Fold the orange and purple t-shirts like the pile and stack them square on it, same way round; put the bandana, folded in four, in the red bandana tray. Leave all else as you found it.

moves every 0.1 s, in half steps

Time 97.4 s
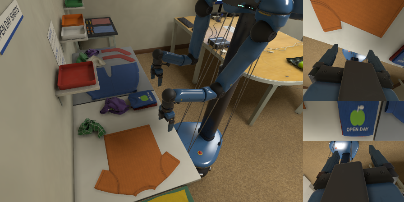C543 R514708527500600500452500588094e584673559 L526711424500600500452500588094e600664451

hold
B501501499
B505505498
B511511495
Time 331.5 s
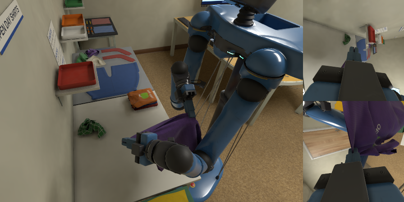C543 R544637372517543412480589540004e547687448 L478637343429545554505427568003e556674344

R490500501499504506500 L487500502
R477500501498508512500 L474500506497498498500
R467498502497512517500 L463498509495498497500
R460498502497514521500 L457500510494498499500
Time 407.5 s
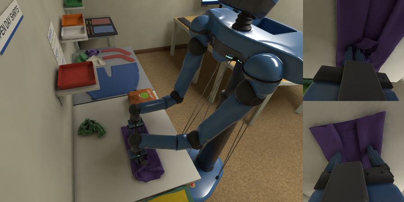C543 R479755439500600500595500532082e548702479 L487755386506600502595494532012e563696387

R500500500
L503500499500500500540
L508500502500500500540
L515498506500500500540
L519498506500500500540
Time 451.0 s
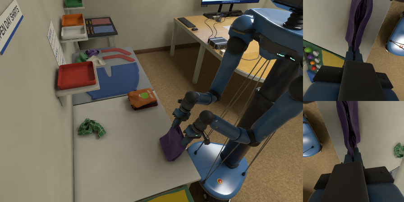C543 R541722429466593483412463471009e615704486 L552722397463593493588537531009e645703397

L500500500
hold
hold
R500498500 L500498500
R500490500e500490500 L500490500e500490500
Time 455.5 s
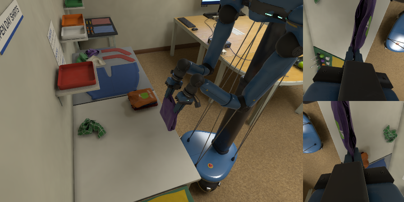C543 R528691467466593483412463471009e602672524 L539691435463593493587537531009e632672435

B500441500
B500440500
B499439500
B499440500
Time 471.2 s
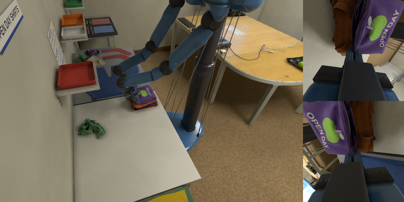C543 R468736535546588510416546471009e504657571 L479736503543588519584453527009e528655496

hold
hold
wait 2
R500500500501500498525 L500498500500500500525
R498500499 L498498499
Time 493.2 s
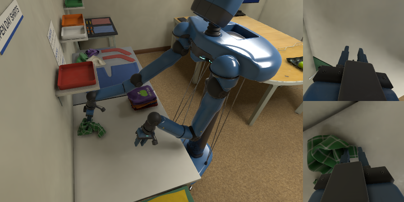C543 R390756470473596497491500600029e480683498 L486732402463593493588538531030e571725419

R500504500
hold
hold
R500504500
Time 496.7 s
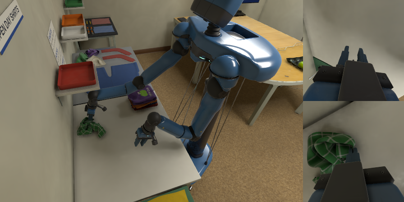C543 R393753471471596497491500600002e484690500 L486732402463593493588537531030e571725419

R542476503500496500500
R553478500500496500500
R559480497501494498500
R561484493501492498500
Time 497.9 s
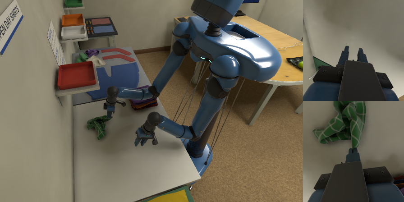C543 R430742466478597494475500597002e510713503 L486732402463593493588538531030e571725419

R558490482502490492500
R552492486502492492500
R539494488502494492500
R522498494502496497500
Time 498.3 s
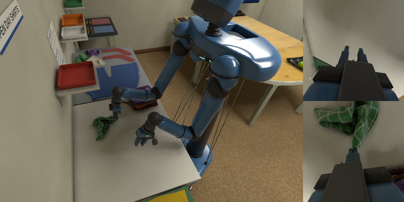C543 R441740462483598495469500595002e514714502 L486732402463593493588538531030e571725419

hold
hold
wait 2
R500498500
hold
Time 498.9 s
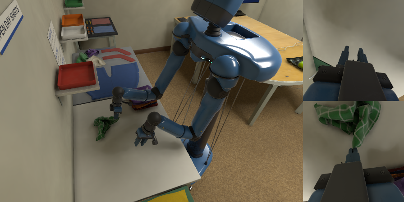C543 R442740462483598495469500595002e515715502 L486732402463593493588538531030e571725419

R500492500e498490499 L500492500e500492500
R500480500e498478499 L500478500e500478500
R500466500e500464500 L500466500e500466500
R500454500e498458499 L502456501e498458499
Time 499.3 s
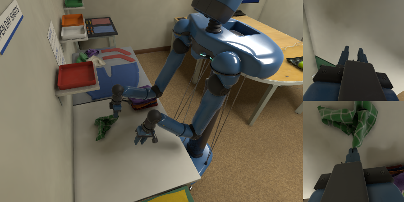C543 R442735462483598495469500595002e515710502 L486727402463593493588537531030e571720419

R502444501e495454497 L502446501e492456498
R502450501e497456498 L500450500e494458499
R500460500e498458499 L500458500e498460499
R500462500e500460500 L500462500e500460500
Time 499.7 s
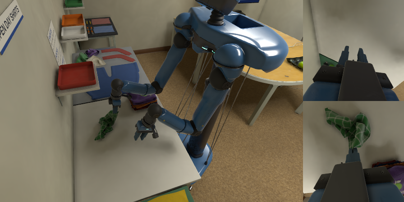C543 R442724462484599495469500595002e514701502 L486716402463593493588537531030e570711419

R500460500e500460500 L500460500e500460500
R500462500e500460500 L500460500e500460500
R500460500e500460500 L500460500e500460500
R502460501e500460500 L500460500e500460500
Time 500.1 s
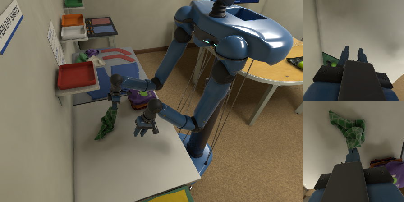C543 R442715462483598495469500595002e514692502 L486707402463593493588537531030e570702419

R500460500e500460500 L500460500e500460500
R500462500e500460500 L502462501e502460501
R500468500e502460501 L502468501e506460501
R502482501e503472502 L500482500e508472502
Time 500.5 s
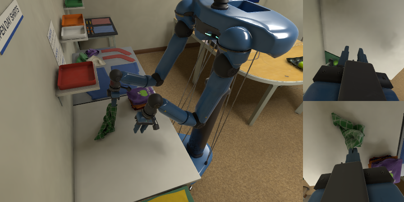C543 R442708462483598495469500595002e514683502 L486700403463593493587538531030e571694419

hold
hold
hold
hold
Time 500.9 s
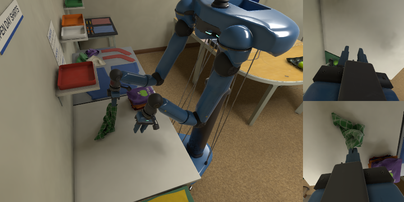C543 R442708462484599495469500595002e515682502 L486700402463593493588537531030e571692419

hold
hold
hold
hold
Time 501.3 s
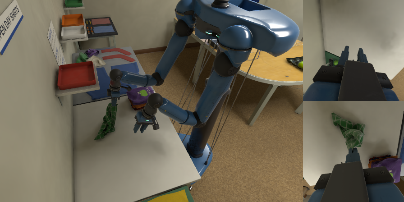C543 R442708462483598495469500595002e515682502 L486700402463593493588538531030e571692419

hold
hold
hold
hold
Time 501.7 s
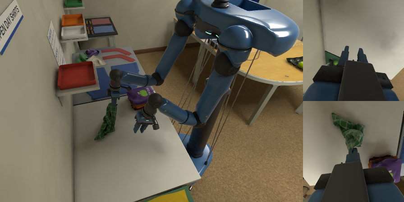C543 R442708462484599495469500595002e515682502 L486700402463593493588538531030e571692419

hold
R500500504 L496504507503492499500
R497502510 L489512515507484499500
R496504516 L481518521509476500500
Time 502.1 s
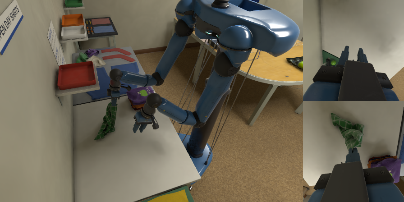C543 R442708463483598495468500595002e515682503 L484702405464593493585536539030e571692419

R495506520 L478520527511472501500
R495506520 L476522530512470500500
R497506521 L474524529512468500500
R497506521499498502500 L474524529512468502500
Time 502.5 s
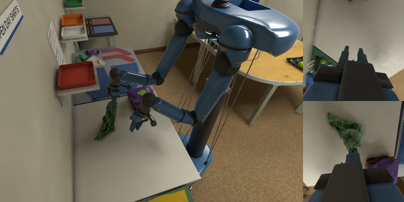C543 R441710468483598495468500595002e515683505 L478707411465593493573532561030e568692420

R496506519 L473526528512468502500
R496506519 L472528530511468501500
R495506520 L471528532511470501500
R497506521 L471528532511470501500
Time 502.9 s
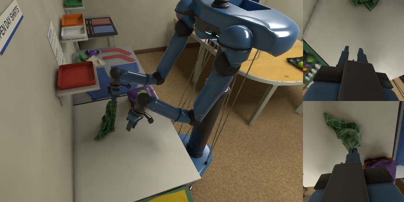C543 R440711472483598494468500595002e517684507 L472713418466594492556527579030e566691422

R498506520 L469530531511468501500
R499508518499500502500 L469532531512468502500
R497508517 L468532532512470502500
R497506517 L466532531511468501500
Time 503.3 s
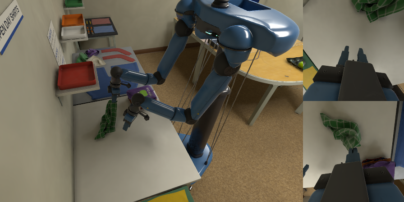C543 R439713476482598494468500595002e518685509 L465721425467594492535520592030e561690423

R496506519 L466534531511468501500
R497508517 L464536530511468501500
R500510516 L464536530511470501500
R500508516499500502500 L465536529510470503500
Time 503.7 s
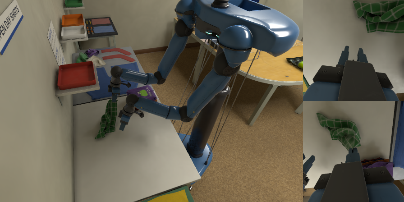C543 R439715480482598494468500595002e519686511 L457729431468594492511512599030e555688426

R498508515 L465536529510468503500
R498508515 L465536529509468500500
R498508515 L463536530509468500500
R499508513 L463538530511468501500
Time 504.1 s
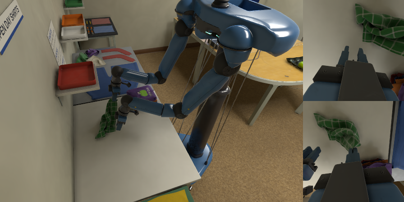C543 R439717483481598493468500595002e520687513 L449737438470595490487506599030e547684429

R501508514 L463538530511468501500
R500506512 L469532526508474502500
R501504507499500502500 L476524519505480503500
L488512509
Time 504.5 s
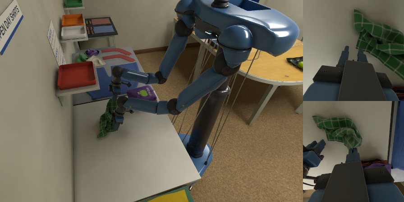C543 R439718485481598493468501595002e521687514 L443744443471595490469500595030e538680432

hold
L500498500500500500500
hold
R500500500
hold
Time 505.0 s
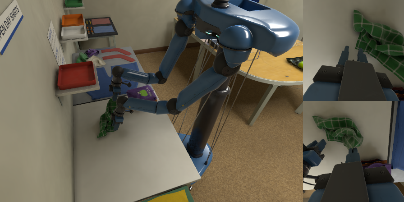C543 R439718485481598493468500595002e521687514 L443744443471595490469500595030e538679432

L500500500
L496506503501502498500
L490510506502504497500
L483516509502506497500
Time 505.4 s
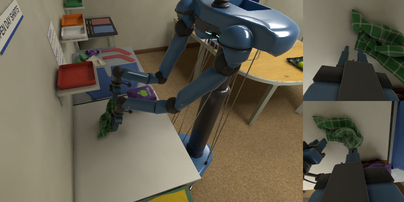C543 R439718485480598493468500595002e521687514 L441746444472596491471500596030e536678432

L480520512502506497500
L482524511501506494500
L484524507501506494500
L489522503502506497500
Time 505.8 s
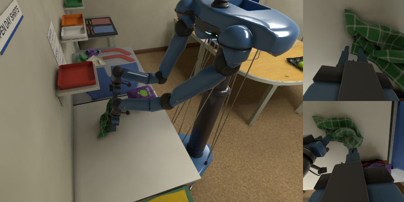C543 R439718485481598493468500595002e521687514 L437751446476597493475500597030e527671434

L493520501
L496516500501502498500
L497512501
L497506501
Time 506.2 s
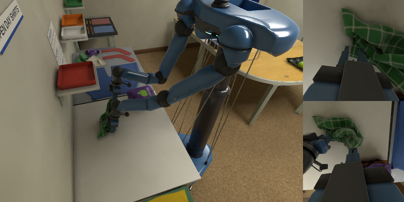C543 R439718485481598493468500595002e521687514 L436755446477597494476500597030e523667435

L500502500
hold
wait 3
L500500500
L500502500
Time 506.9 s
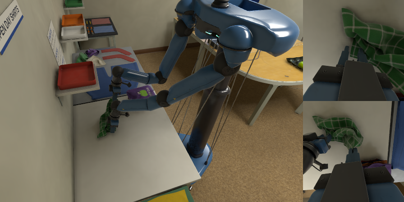C543 R439718485481598493468500595002e521687514 L436755446477597494476500597030e522667435

L498504499
L498506499
hold
hold
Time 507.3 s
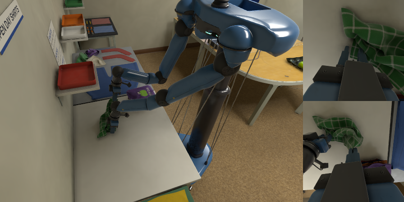C543 R439718485481598493468500595002e521687514 L436756446477597494476500597030e521665435

L500502500
hold
hold
hold
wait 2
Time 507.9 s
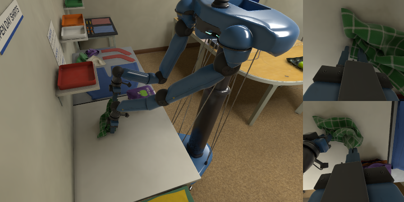C543 R439718485481598493468500595002e521687514 L436756446476597495476500597030e521665435

L502502501500500500470
hold
hold
hold
L501502498
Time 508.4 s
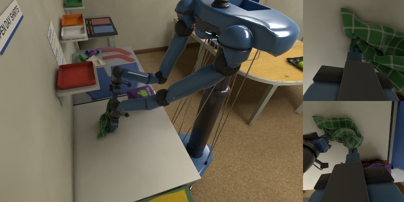C543 R439718485481598493468500595002e521687514 L436756446476597495476500597000e521665435

hold
hold
hold
hold
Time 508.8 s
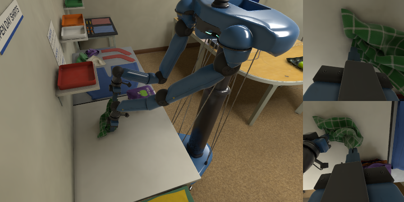C543 R439718485481598493468500595002e521687514 L436756446476597495476500597000e521665435

hold
L501504498
hold
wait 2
L501502498
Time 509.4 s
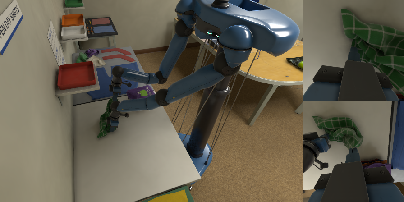C543 R439718485480598493468500595002e521687514 L436756446476597495476500597000e520665435

hold
hold
hold
R503498499502502501500 L503496499
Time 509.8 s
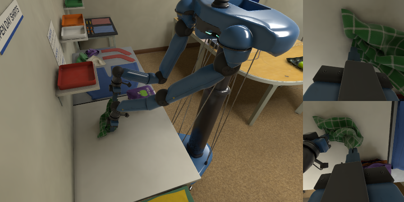C543 R439718485480598493468500595002e521687514 L436756446477597495476500597000e521665435

R504498497 L505488498500502500500
R508498493501504503500 L509478496499504502500
R514496492499506502500 L513474493
R518496492499506502500 L516470493499504502500
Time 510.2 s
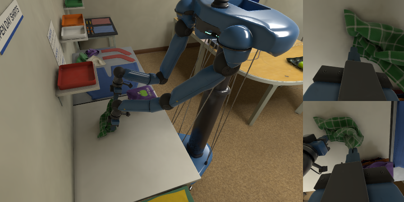C543 R441718484479598494471500596002e523688514 L438751445476597495478500598000e527671433

R521496491499508502500 L518466489498506503500
R533492486495514502500 L525458480496510503500
R545488482490518501500 L534448469495516504500
R553486479489518503500 L539444463495518504500
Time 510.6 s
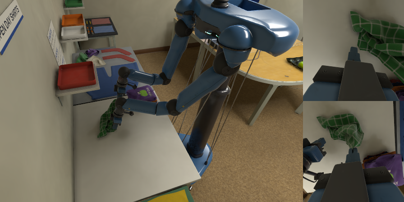C543 R449716481477597492482504598002e529690515 L444741440472596495488502599000e538679430

R558486478489520503500 L543446460495518504500
R558486478487520502500 L541448459494520503500
R558486478486520501500 L542450457494520503500
R558486475486520501500 L541450456494518506500
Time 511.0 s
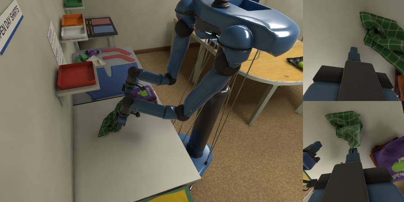C543 R461713475473595486497513599002e539692517 L453729430468595495502506600000e549686426

R559484473487520499500 L542452457494518506500
R563484469488518500500 L545454457493518505500
R565484466487518502500 L545456457493518505500
R566484464486518501500 L545456457493518505500
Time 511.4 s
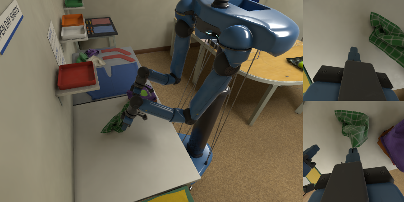C543 R475709468469593482511523597002e548693521 L463719421463593496516511598000e559690423

R566486461486518501500 L545458457493518505500
R564486460487518502500 L542460457493516505500
R565484458487518502500 L542462457494516506500
R563486457488516500500 L541466459494516506500
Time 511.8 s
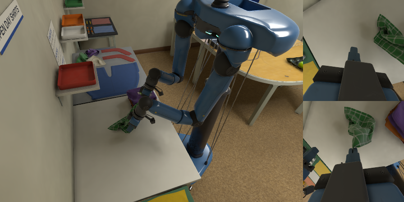C543 R490706459465591477524532592002e553693526 L473710411458591496528517595000e568692420

R562486455488514500500 L543468460493514505500
R562486455487514502500 L542470462492514507500
R561486456487514502500 L539472463492512507500
R551488462488512500500 L533478470495510504500
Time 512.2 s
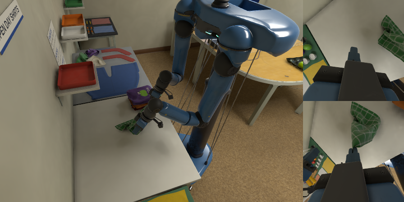C543 R503703449461588473533541585002e554693527 L481704403453588496536523590000e575693420

R537492470491510500500 L524484477496508503500
R520496484 L512492486
hold
hold
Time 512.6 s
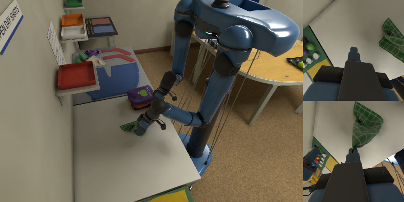C543 R507702446460587472535543583002e553693526 L484702400452588496538525589000e577693420

L499500502499500502500
R500500500
hold
hold
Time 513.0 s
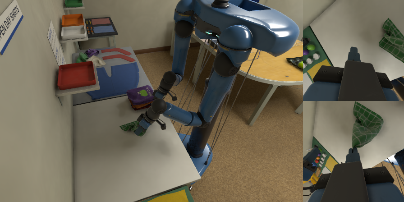C543 R507702446460587472535543583002e553693526 L484702400452587496538525589000e578693420

hold
hold
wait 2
R500492500e500494500 L500492500e498494499
R500478500e500478500 L500478500e498478499
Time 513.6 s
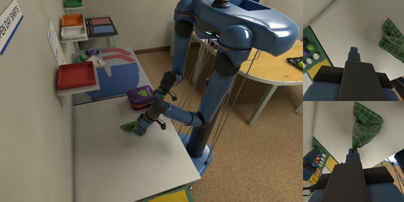C543 R507702446460587472535543583002e553693526 L484702400452587496538525589000e578693420

R500462500e500464500 L500462500e498464499
R500452500e499458497 L502452501e497458498
R502450501e498458495 L502450501e494458499
R500454500e499460497 L500454500e496460500
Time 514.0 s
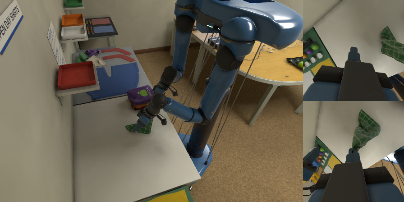C543 R507692446460587472535543583002e553684526 L484692400452588496538525589000e577684420

R500464500e501460503 L500464500e500460500
R500482500e502468508 L500482500e506468501
L500496500
hold
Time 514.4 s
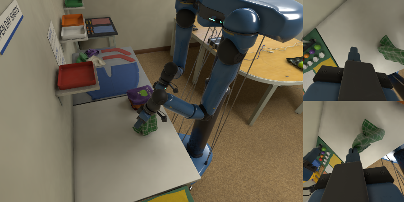C543 R507687446460587472535543583002e553678527 L484687400452587496538525589000e578678420

hold
hold
R500498500
hold
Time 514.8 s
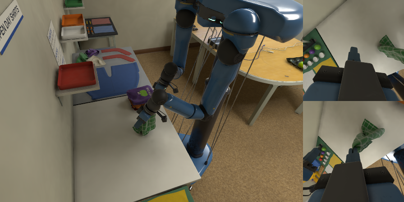C543 R507687446460587472535543583002e553678526 L484687400452587496538525589000e578678420

hold
hold
hold
hold
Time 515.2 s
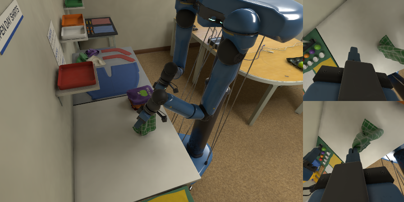C543 R507687446460587472535543583002e553678526 L484687400452587496538525589000e578678420

hold
hold
hold
hold
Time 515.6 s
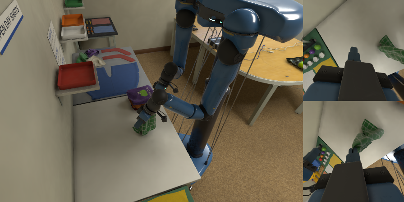C543 R507687446460587472535543583002e553678526 L484687400452587496538525589000e578678420

hold
hold
hold
hold
